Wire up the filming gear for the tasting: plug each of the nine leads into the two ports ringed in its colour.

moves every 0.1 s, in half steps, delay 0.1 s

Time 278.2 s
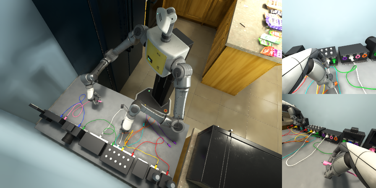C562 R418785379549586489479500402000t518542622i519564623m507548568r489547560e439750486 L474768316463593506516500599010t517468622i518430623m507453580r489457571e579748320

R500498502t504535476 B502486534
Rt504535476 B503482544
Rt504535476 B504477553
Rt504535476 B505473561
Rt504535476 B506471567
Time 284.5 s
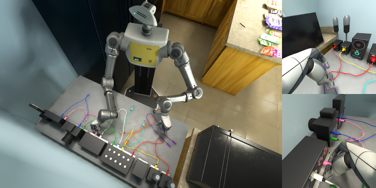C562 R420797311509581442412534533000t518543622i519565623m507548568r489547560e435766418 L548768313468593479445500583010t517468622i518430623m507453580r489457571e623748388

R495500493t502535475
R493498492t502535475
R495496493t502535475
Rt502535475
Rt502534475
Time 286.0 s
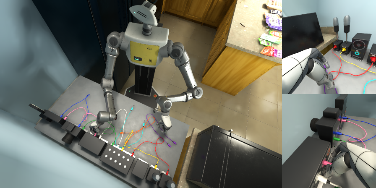C562 R419797308509581442412534534000t519543621i519565623m507548568r489547560e435764415 L548768313468593479445500583010t517468622i518430623m507453580r489457571e623748388

Rt505535476
R495496495t505535476
R498496502t505535477i509462471
R499496506t505535477
R500496508t505535477
Rt505535476
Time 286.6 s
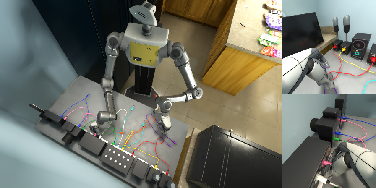C562 R419797308509581442412534534000t519543622i519565622m507548568r489547560e435765416 L548768313468593479445500583010t517468622i518430623m507453580r489457571e623748388

Rt505534476
Rt505534476
R501498504t505534476
Rt505534476
Rt505534476
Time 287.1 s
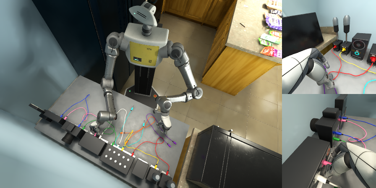C562 R419797309509581442412534533000t519544622i519566623m507548568r489547560e435765416 L548768313468593479445500583010t517468622i518430623m507453580r489457571e623748388

Rt505534476
Rt505534476
Rt505534476
Rt502522488i505474486
R501496504498502502500t500504498i501495498
Rt500499500i500501500
hold
Ri500501500
Rt500499500
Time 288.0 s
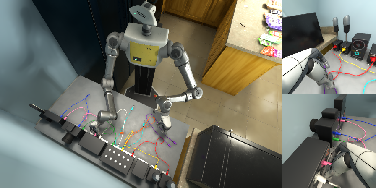C562 R419797309508580441412534534000t518542622i519568623m507548568r489547560e435765416 L548768313468593479445500583010t517468622i518430623m507453580r489457571e623748388

Rt499496499i499503499
Rt499491500i499505500m500499505r500498504
R500486510t499491500i499506500m500499506r500499505e490498500 L485504503500504500500
R501456525502498500500i500502501m500500506r500499506 L452518502498512502500
R492436545504490501500i500499500m500500507r500499506 L420530501497520503500
R474440572507476506500i500497500m500500506r500499505 L398536500497528505500e453516481
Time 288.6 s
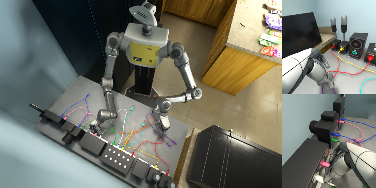C562 R419791312509581442412533533012t517532622i518573623m507548574r489545566e432766419 L541771313466592481450500587010t517468622i518430623m507453580r489457571e618751386

R453452590508464510500i500497500r500498504 L385538501496536507500e454512477
R438462595510458512500m500500502 L381536500496540507500e452510477
R428466593511454517500 L381538500498540510500e448508478
R423466587508450518500i500499500m500500501r500500501 L384542499498540510500e448506478
R420468585508448518500 L390546498498538510500e446506478
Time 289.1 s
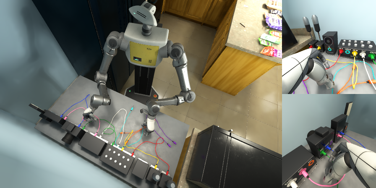C562 R405779336518587454402521501011t517532622i518570624m507547579r489543571e409766443 L509782313456589492482500598010t517468622i518430623m507453580r489457571e604753380

R420466585506448520500 L402546499498532508500e447506480
R422466585502450519500 L418542500499526506500
R424466583500454516500e420432621 L438536501499520506500
R431468581501460515500 L459526501499512506500
R441472573499468512500 L481514502
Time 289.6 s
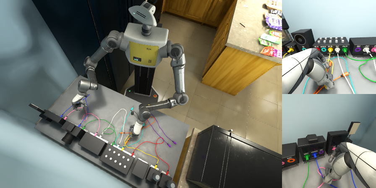C562 R385772358521592466409506460011t517532622i518570624m507547580r489543572e390754470 L487792313451587503507500600010t517468622i518430623m507453580r489457571e594754377

R457478556498478510500
R481486529 L504500501500500500500
R496494507500498500500
hold
R502500500 L502498500
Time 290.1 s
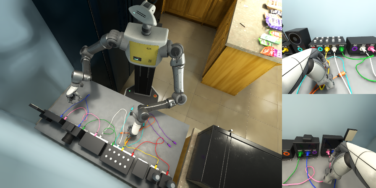C562 R376767370521593469417500444011t517532622i518570624m507547580r489543572e383743486 L484794313450587504509500600010t517468622i518430623m507453580r489457571e591755377

hold
hold
R505498503 L503496503
R506498501
L504498501
